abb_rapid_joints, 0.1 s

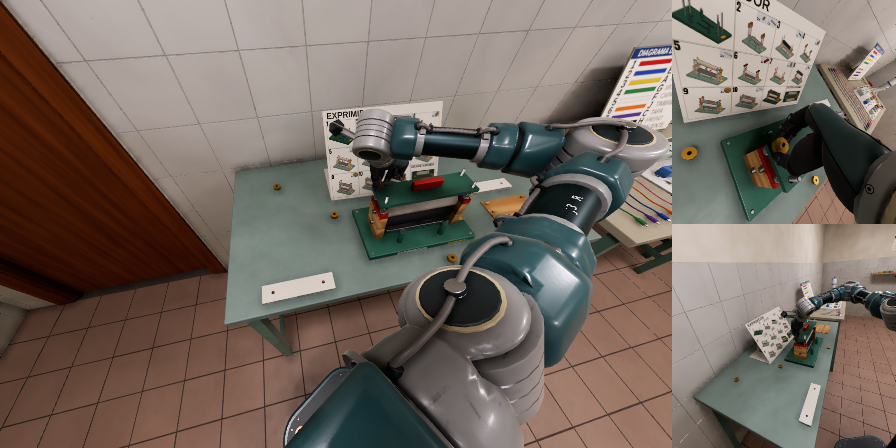R joints 57 96 -60 126 56 -99 111, 370 -466 193, 1 0 -100, 15 -99 0, 17, tips 11 30 124, 24 62 125, 6 63 125, -10 43 56, -22 42 51. Torso joints 694. Base. Head -43 52. Camera 107 -57 609, 45 -42 -79, -68 -73 0
MoveAbsJ [56.6,95.8,-59.8,125.5,55.8,-99.1,110.6], vmax, fine, tool0;
g_MoveTo 17.4;
Set_thumb [10.5,29.9,123.7];
Set_index [24.3,61.9,125.0];
Set_middle [6.4,62.6,125.1];
Set_ring [-10.4,43.1,55.8];
Set_little [-22.2,41.9,50.9];
Set_torso [694.1];
Set_base [0.0,0.0,0.0];
Set_head [-43.0,51.6];

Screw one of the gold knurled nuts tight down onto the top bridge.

MoveAbsJ [56.9,94.0,-59.1,124.1,56.8,-102.9,113.2], vmax, fine, tool0;
g_MoveTo 2.3;
Set_thumb [22.8,58.4,112.7];
Set_index [21.1,49.1,120.4];
Set_middle [5.4,50.4,119.4];
Set_ring [-10.5,43.4,55.4];
Set_little [-21.6,41.5,51.0];
Set_base [-0.1,-0.1,0.0];
